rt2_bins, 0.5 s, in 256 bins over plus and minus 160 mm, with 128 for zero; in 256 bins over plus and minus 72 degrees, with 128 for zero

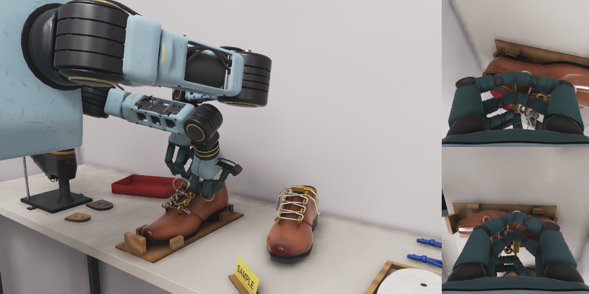R 481 13 144, -1 17 -99, 100 5 0, 0, tips 19 -6 130, 19 7 130, -19 6 130, -19 -8 130. L 492 -83 110, 46 29 -84, -88 2 -47, 0, tips 19 5 108, 19 -4 109, -19 -5 109, -19 5 109. Base. Camera -231 -683 396, 77 61 -18, 62 -79 -2

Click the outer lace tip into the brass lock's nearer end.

0 128 129 130 128 128 128 252 128 121 128 128 135 129 128 134 129 128 123 129 128 128 128 128 128 128 254 128 136 133 128 117 137 128 117 137 128 138 137 128 128 128
